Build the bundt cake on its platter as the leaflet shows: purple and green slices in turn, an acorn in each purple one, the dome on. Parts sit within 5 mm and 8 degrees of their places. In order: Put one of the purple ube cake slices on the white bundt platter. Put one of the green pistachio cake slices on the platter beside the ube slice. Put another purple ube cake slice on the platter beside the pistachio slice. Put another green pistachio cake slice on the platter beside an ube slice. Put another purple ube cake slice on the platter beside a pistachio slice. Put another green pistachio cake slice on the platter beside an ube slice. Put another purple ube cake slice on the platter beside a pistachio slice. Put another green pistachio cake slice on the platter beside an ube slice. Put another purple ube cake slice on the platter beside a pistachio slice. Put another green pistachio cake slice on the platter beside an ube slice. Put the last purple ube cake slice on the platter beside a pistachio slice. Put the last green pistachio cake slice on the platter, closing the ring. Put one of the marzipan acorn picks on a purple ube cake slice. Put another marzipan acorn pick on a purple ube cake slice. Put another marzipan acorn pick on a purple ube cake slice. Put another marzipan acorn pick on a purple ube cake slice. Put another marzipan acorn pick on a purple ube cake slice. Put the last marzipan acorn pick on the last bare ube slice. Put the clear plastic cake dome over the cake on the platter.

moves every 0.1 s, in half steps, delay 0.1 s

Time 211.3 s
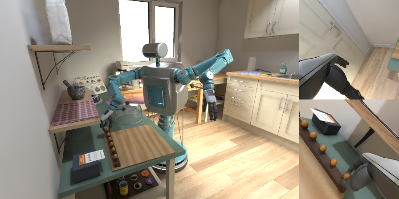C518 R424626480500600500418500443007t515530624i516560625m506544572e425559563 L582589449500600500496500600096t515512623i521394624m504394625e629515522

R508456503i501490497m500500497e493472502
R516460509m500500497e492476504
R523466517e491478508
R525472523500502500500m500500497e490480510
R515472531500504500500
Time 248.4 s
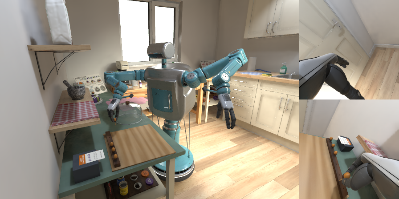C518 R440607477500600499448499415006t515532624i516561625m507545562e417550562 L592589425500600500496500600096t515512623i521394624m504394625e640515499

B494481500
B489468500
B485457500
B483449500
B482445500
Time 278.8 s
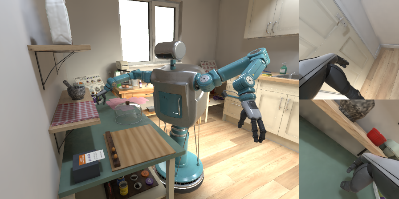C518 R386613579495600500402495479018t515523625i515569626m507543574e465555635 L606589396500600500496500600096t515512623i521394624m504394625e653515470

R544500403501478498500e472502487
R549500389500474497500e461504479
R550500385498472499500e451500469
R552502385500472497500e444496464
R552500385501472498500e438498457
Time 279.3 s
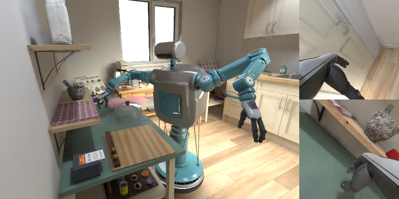C518 R398613554496600499409496459018t515523625i515569626m507543574e457555630 L606589396500600500496500600096t515512623i521394624m504394625e653515470

R552498385500472500500
R554500386500472500500
R554500386500472497500
R554500386500472497500
R554500386498472499500
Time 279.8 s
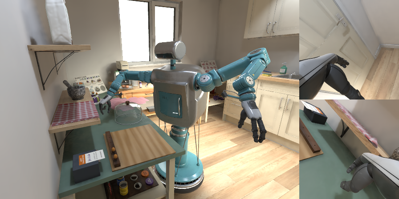C518 R412613523498600499422497437018t515523625i515569626m507543574e439554614 L606589396500600500496500600096t515512623i521394624m504394625e653515470

R554500386500472500500
R551500386500472500500
R550500385500472497500e461488387
R550500385500472497500e471486384
R548498384500472500500e481490384
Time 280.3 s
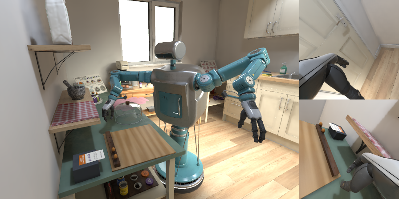C518 R427613492499600499441499419018t515523625i515569626m507543574e425552586 L606589396500600500496500600096t515512623i521394624m504394625e653515470

R551498383500472500500e491496384
R551498383498472499500e500496388
R551500383498472499500e510498388
R550500385500474500500e519500390
R550500385500474500500e528502391
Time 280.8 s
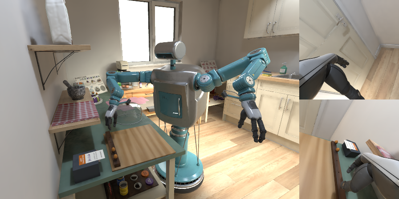C518 R440613461500600500464500407018t515523625i515569626m507543574e424550554 L606589396500600500496500600096t515512623i521394624m504394625e653515470

R545500384500472500500e537504396
R532500382498474499500e544508399
R518504387497476500500
R501514414499482502500
R489520447499490502500
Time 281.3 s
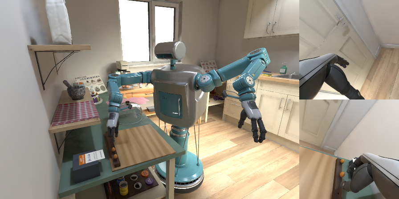C518 R450615429500600501488501401018t515523625i515569626m507543574e437553522 L606589396500600500496500600096t515512623i521394624m504394625e653515470

R487516473497496500500
R491508488
R495502496
R498500499500500500500
hold
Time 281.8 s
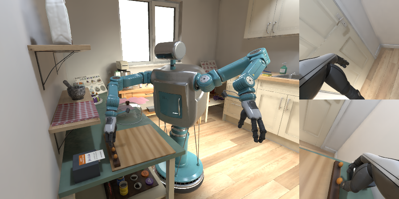C518 R448617425500600500490500400018t515523625i515569626m507543574e439555519 L606589396500600500496500600096t515512623i521394624m504394625e653515470

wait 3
R499500502
hold
R499500502
hold
hold
R500516500
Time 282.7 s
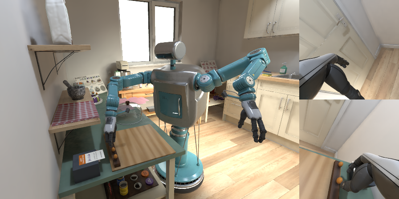C518 R448617425500600500490500400018t515523625i515569626m506543574e439555520 L606589396500600500496500600096t515512623i521394624m504394625e653515470

R500532500
R500544500
R500546500t501504500i500496500
R500538500t501506500i500494500
R500522500i500494500
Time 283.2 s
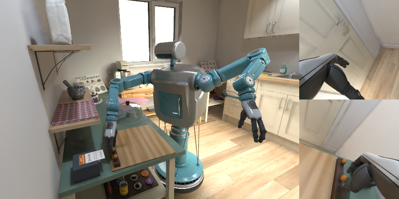C518 R448625425500600500490500400017t515524625i515569626m507543574e440560519 L606589396500600500496500600096t515512623i521394624m504394625e653515470

R500510500t500505500i500493500
Rt500505500i501493500
Rt500500499i500498499
Rt500504498i500495498
Rt501509497i501492497m500500497
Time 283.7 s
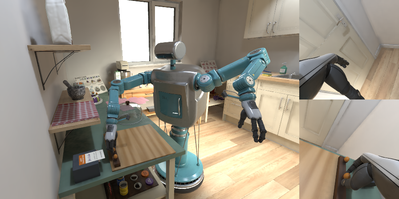C518 R448628425500600500490500400008t515529625i516562626m506543574e440562519 L606589396500600500496500600096t515512623i521394624m504394625e653515470

Rt501512497i502490497
R500498500i502490497m500500497
R500490500m500500497e500486500
R500478500t500509498m500500497
R500464500i501489497m500500497
